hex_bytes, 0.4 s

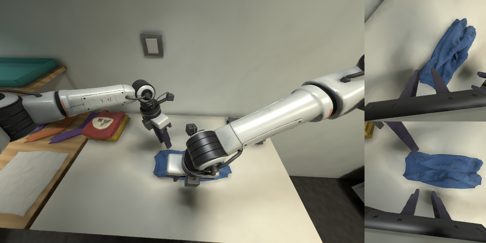R 2 470 184, -16 97 18, 99 16 0, 39. L -75 490 348, 19 98 -7, 68 -18 -71, 39. Base. Head 3 46. Camera 573, 0 72 70, 100 0 0

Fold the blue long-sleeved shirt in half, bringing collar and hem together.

85758892573682A63AB1372F78685D7F17BE481B28800800800800800
